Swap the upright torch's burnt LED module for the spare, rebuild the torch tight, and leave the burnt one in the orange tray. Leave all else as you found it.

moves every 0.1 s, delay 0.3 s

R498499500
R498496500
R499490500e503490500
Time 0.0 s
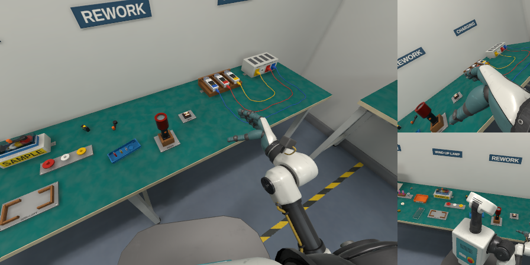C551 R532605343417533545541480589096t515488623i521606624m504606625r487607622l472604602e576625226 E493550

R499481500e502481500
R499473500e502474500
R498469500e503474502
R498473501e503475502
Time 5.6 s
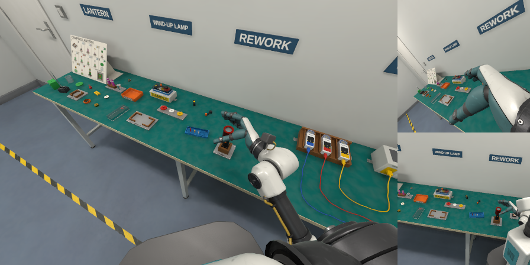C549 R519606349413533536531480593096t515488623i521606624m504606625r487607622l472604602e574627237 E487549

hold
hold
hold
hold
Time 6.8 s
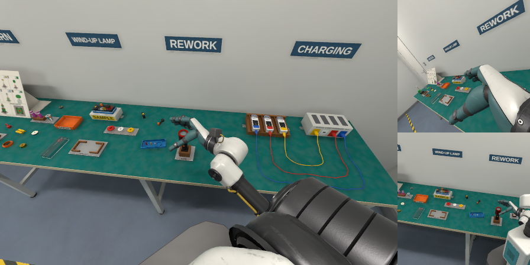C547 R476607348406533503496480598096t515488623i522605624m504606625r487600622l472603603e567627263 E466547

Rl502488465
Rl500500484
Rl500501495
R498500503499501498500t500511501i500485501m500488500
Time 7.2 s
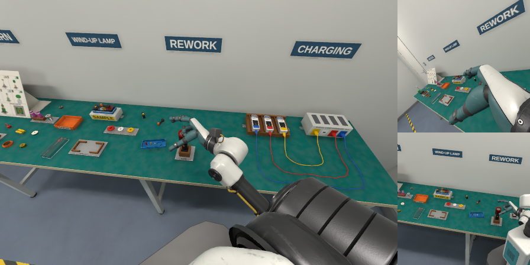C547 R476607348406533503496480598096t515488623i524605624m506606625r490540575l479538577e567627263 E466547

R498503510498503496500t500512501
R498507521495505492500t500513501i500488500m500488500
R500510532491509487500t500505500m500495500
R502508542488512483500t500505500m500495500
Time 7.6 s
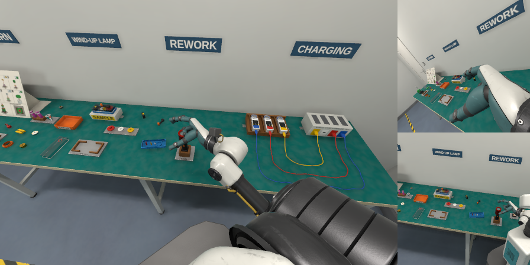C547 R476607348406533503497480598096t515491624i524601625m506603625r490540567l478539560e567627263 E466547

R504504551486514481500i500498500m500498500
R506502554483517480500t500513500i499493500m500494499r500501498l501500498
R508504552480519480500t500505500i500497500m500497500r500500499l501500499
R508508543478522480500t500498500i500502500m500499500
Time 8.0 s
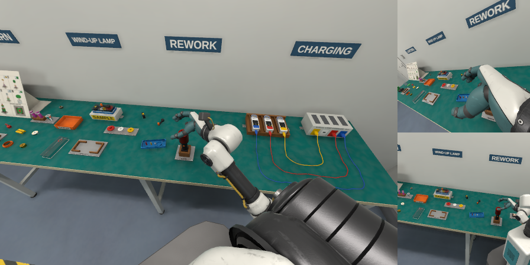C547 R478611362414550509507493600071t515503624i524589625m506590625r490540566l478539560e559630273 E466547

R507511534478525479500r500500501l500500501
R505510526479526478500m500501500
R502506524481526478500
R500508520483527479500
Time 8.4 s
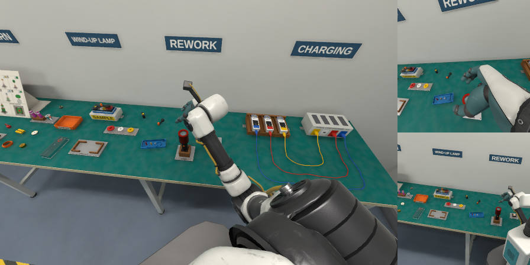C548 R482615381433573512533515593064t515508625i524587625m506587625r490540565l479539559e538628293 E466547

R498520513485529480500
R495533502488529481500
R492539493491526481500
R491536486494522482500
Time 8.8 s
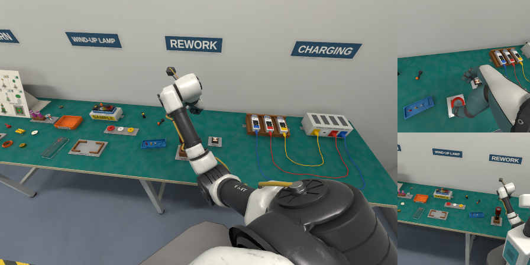C547 R485619390459591510568522570067t515505624i524588625m506588625r490540566l479539560e512618305 E466547

R491529484497516485500
R492521486499512488500
R494513489500507491500
R496506493500504494500
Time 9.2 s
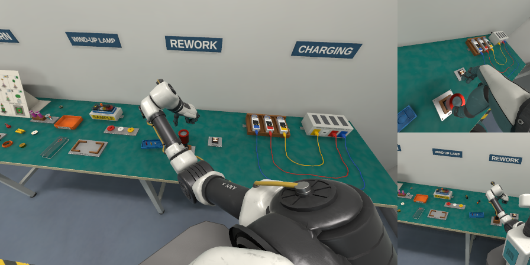C548 R483634388486599508591510541068t515505624i524588625m506588625r490540566l479539560e498612305 E466547

hold
hold
R500499498
hold
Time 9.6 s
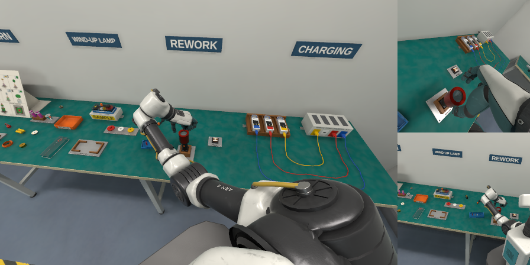C547 R481639385498600508594500533068t515505624i524588625m506588625r490540566l479539560e493610302 E466547

hold
R499501498500503500500
R500505498499506500500
R500509497498511500500
R501512497498516500500
R500511498498519500500
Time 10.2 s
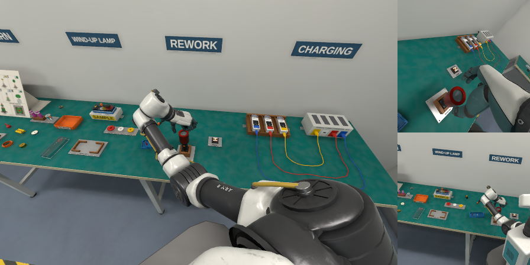C547 R481640385498600508595500532068t515505624i524588625m506588625r490540566l479539560e493610302 E466547

R500510499497520499500
R500508499497520500500
R500509499497520500500t500505500i500495500m500495500
R500508499498520500500
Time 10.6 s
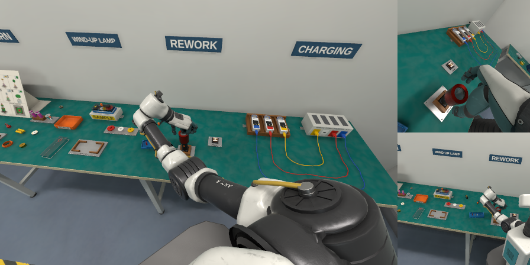C547 R482644384499600506599500517068t515505624i524588625m506588625r490540566l479539560e492606306 E466547

R499507499498518500500t500505500i500495500m500495500
R500504499498515501500t500504500i500495500m500495500
R500502498498510501500t500504500i500495500m500495500
R500500498499506501500t500504500i500495500m500495500
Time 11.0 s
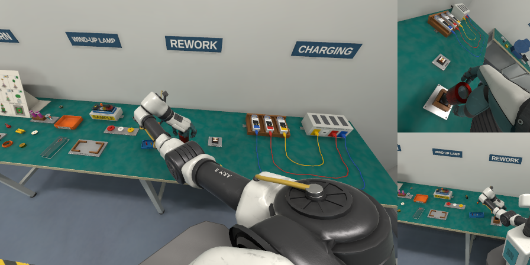C548 R482648384500600502599500490063t515508625i524585625m506585625r490540566l479539560e490597314 E466547

R500499497500502500500t500504500i500495500m500495500
Rt500504500i500495500m500495500
Rt500499500i500495500m500495500
R500498498500499500500t500506499i500497499m500498499
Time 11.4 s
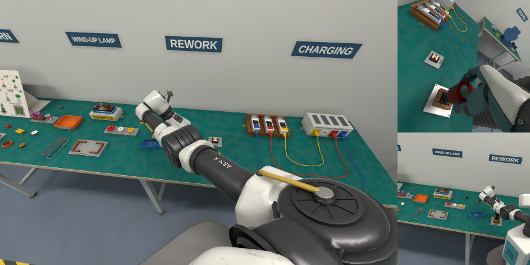C548 R482651384500600500596500471050t515513625i524578625m506578625r490540566l479539560e488588319 E466547

R500498498500497500500t501521496i499492498m500492497r500500498l500500498
R500498498500494500500t502534492i498486497m500487496r500500497
R500498499500490500500t503536490i498483496m500484495l501500497
R500498499500483500500t503536490i498481496m500482495r500500497
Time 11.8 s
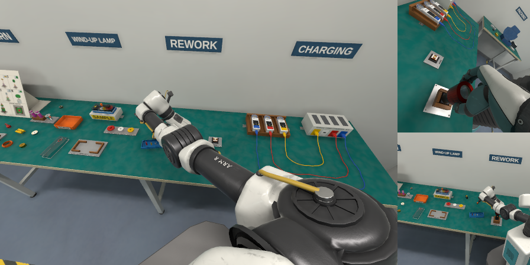C548 R482651384500600500596500471046t515513625i524574625m506574625r490540566l479539560e488588319 E466547

R500498499500475500500t502536489r500500497l501501497
R500498499501466500500t499536489r500500497
R500498500501458500500t497536489m500484494r500500497l500500498
R499498500501450500500t496536489r500500497l500500498
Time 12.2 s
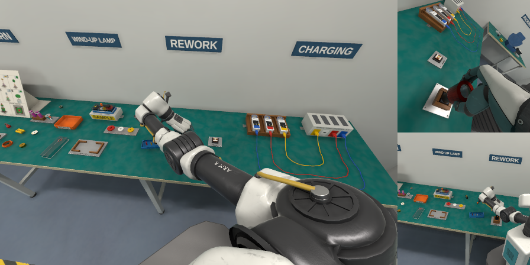C548 R482651384500600499599500483042t518517624i523575625m506574625r490540563l479539557e489594315 E466547

R499498500500443500500
R499498499500440500500r499501498l500501498
R500498499500439500500
R500498499500440500500
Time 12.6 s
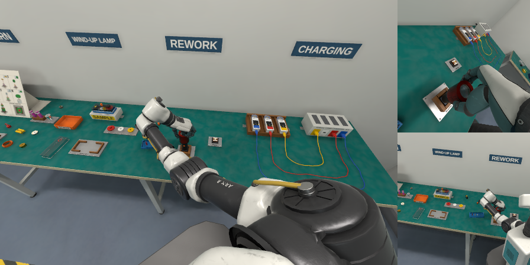C547 R482651384500600500594500534042t517517624i524574625m505574625r491540559l479540554e494610304 E466547

R500498499500439500500r500501499l500501499
R499498499500440500500
R499498499500439500500
R499498498500439500500r500502499
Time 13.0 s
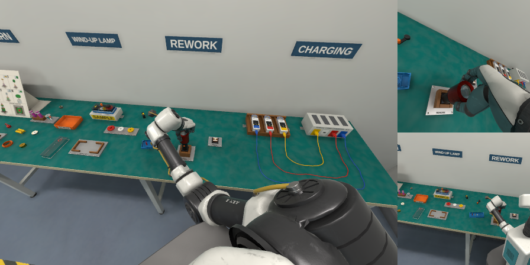C547 R481651385500600499540501592042t514517624i524574625m505574625r490541557l479541552e504623292 E466547

R499498498500439501500
R499498498499439501500
R499498498499438501500
R499498498499438500500
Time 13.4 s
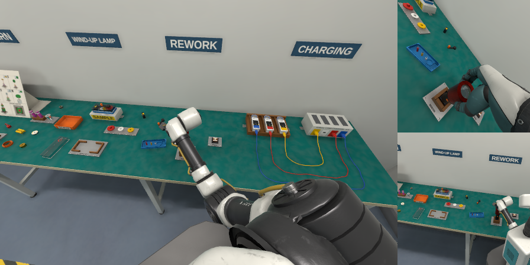C547 R481650385501600500462500592042t514517624i524574625m505574625r490542556l478542551e520627293 E466547

R499498498499440500500
R499498499499440500500
R500498499498440500500
R500498498498447500500
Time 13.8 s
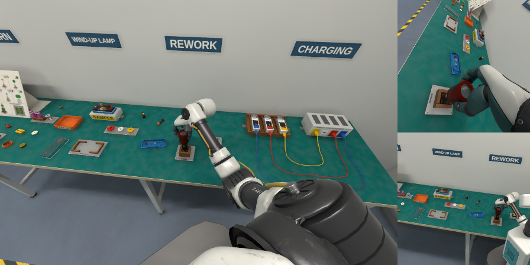C547 R480650384501600501407500536042t514517624i524574625m505574625r490543556l478542551e531621306 E466547

R500498498498455500500t503536489
R500498498499460500500t503531492i498484496m500485495
R500498497499468500500t501513498i499493499m500494499
R500498497499475499500t499499500i500501500m500501500
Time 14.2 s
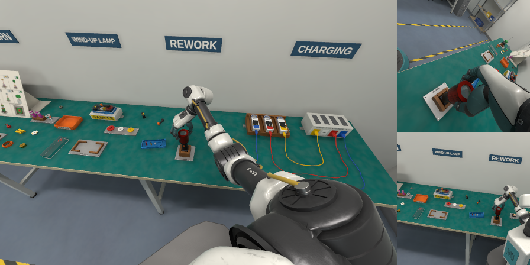C547 R481650384500600501408501462042t514517624i524574625m505574625r490543556l478542551e523607321 E466547

R500498497499481499500t499498500i500503500m500503500
R500498496499486499500t499496500i500504500m500505500
Rt499491499i500510500m500511500r500498504l500499501
R500497497500498500500t500493500i500508500m501508500r500499503l501498505
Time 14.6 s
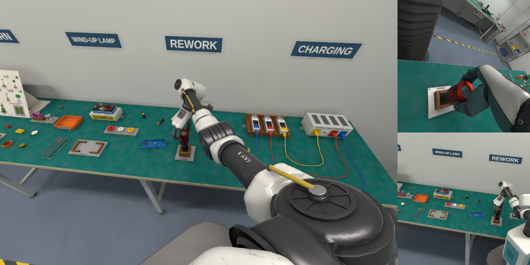C548 R481650384500600501433500426045t515515624i524575625m505575625r490543556l478542551e512592329 E466547

Rt500497500i500504500m501504500r500498507l500499504
Rt501501500m501500500l500499502
R500497497500502500500m500499500r500500504l500500502
R500497497500508500500r500500502
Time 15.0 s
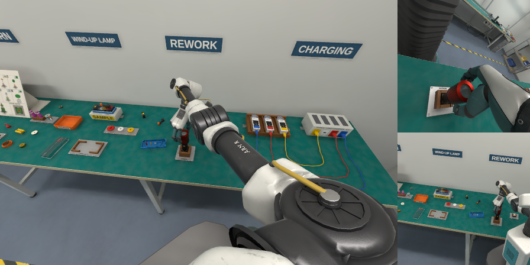C548 R481651384500600500443500418062t514508624i524584626m506585625r490542559l478540553e507581332 E466547

R500498497500513500500t500501500r500500502
R501498496500517500500l500500502
R501498498500524500500
R501498498500531500500
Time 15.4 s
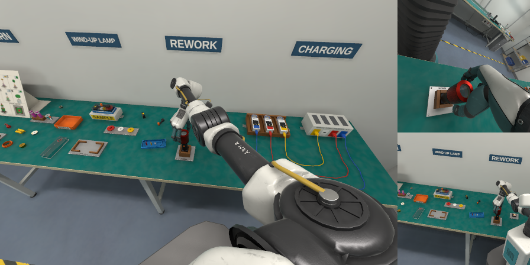C548 R481650384500600500441500419061t515508624i524585626m506585625r490541564l478540556e508585331 E466547

R501498498500536500500l501500501
R500498498500544500500
R500499499500553500500
R499498498500559500500l500499501
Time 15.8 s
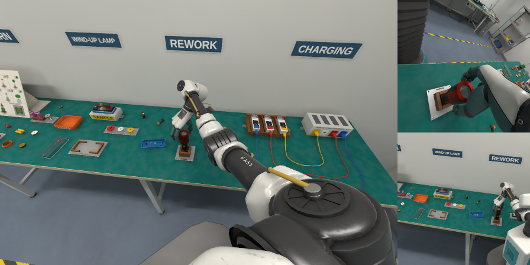C548 R481650384500600500418500442060t515509624i524585626m506584625r490541565l478540558e518600324 E466547

R499497499501561500500
R498497498501561501500
R499498499501560501500
R499499499500561500500
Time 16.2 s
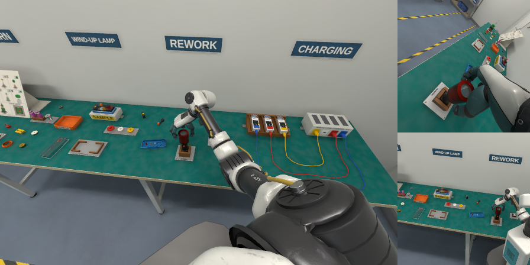C548 R481651384501600500400501504060t515509624i524585626m506584625r490541566l479539559e530615312 E466547

R500498500500561499500
R500498499500561499500
R500499499500562499500
R499499499500561499500
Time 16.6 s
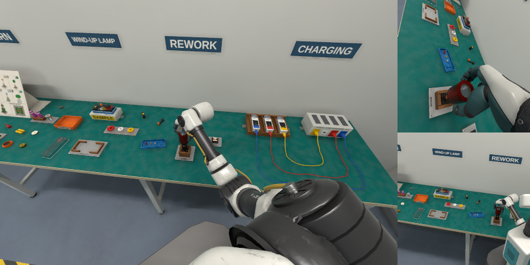C547 R481650384499600500434500575060t515509624i524585626m506584625r490541566l479539560e527626297 E466547

R499498499500561498500
R499498499500561498500
R499498499500561499500
R499498499500561499500
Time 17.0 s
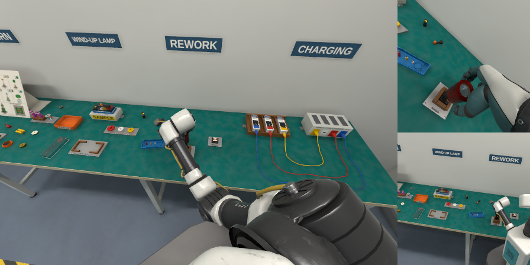C547 R482650384499600500510501599060t515509624i524585626m506584625r490541566l479539560e510626290 E466547

R500497498499561499500t500503500i500498500m500498500
R500496498499554499500t500505500i500495500m500495500
R501496498500546499500t500505500m500495500
R500497498500532499500t500505500i500495500m500495500
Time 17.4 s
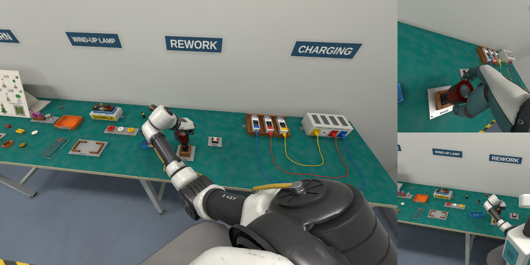C547 R482651384499600500573501569060t515509624i524585626m506584625r490541566l479539560e497616298 E466547

R500497497500519500500t500504500i500495500m500495500
Rt500499500i500495500m500495500
R500498498500501500500i500494500m500495500
R500498499500495500500i499500500m500495500
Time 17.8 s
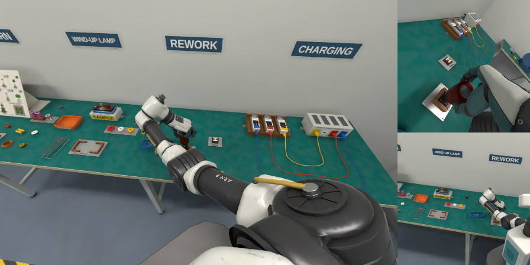C548 R482650384500600500600500508051t515513624i524580626m506580625r490541566l479539560e491602310 E466547

R500498499500490500500m500495500
R499498499500479500500t500505500i500497500m500499500
R499498499500469500500t501519497i499489498m500493497r500500499l500501498
R499499499500457500500t502532493i499483496m500487495r500500497l501500497
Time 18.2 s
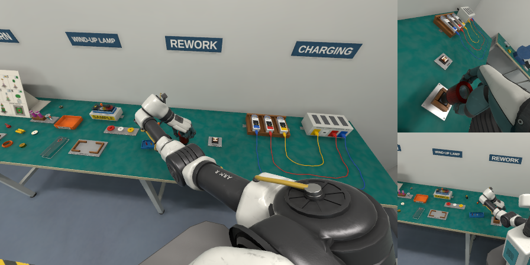C548 R482650384500600500600500497047t515512624i524575626m506574625r490541566l479539560e491600311 E466547

R499499499501448500500t502536490i498481495m500483493l501500497
R499499499501443500500i498481495m500484494r500500497l501500497
R499498499500441500500t503536490i497480495m500483494r500500497
R500498499500441500500l500500498
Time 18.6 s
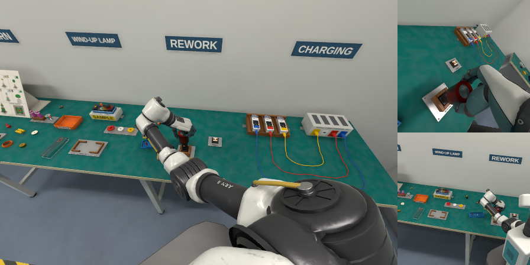C548 R482650384500600499594500535043t516515624i524574625m506572625r490541564l479539558e494610303 E466547

R500499499500441500500r500500497l500500498
R499499499500442500500
R498499498500441500500r500501497l500501498
R498499498500442500500
